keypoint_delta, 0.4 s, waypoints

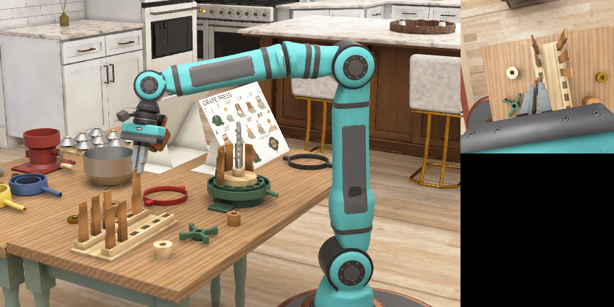R -248 587 1875, -15 95 -29, -90 -1 44, 6. Camera 798, 0 28 96, 100 0 0

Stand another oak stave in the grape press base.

R552459588531500503538501481
